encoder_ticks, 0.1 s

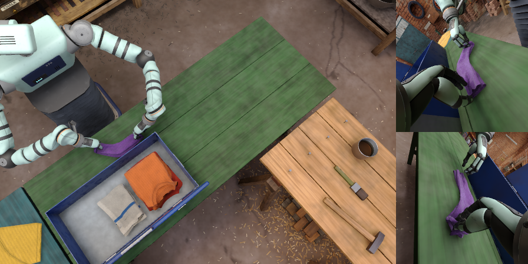R joints 57 37 -46 117 68 -92 59, 485 -28 20, 0 0 -100, 75 66 0, 0, tips 13 32 105, 18 44 106, 3 43 105. L joints 60 48 -31 82 123 -95 -26, 572 177 44, 0 -5 -100, -6 100 -5, 24, tips 13 -21 104, 18 -58 106, 3 -58 105. Torso joints 159. Base. Camera 1084 82 1470, -23 21 -95, 63 77 2
2692,2471,1526,3376,2824,998,2718,0,13,32,105,18,44,106,3,43,105,2730,2598,1696,2978,3445,972,1747,24,13,-21,104,18,-58,106,3,-58,105,159,0,0,2048

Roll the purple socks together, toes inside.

2693,2471,1526,3376,2825,998,2719,0,14,52,97,16,33,101,4,41,103,2727,2603,1698,2987,3443,978,1756,24,13,-21,104,18,-58,106,3,-58,105,159,0,0,2048
